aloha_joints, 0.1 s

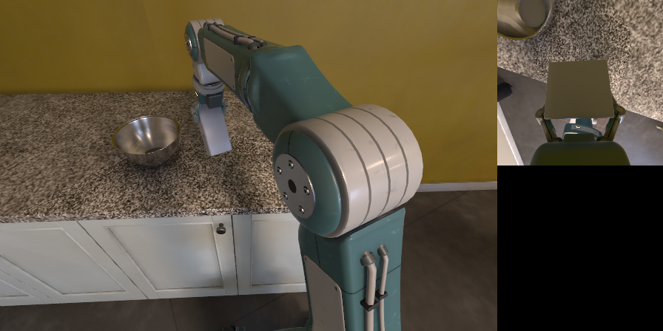R joints -21 19 76 0 70 0, 556 202 735, 25 9 -96, 34 -94 0, 59. Base. Camera 28 150 1067, 71 -7 -70, -9 -100 0
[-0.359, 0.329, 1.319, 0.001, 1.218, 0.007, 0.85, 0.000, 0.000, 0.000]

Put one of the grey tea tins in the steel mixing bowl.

[-0.358, 0.329, 1.319, 0.000, 1.219, 0.007, 0.71, 0.005, 0.053, -0.064]
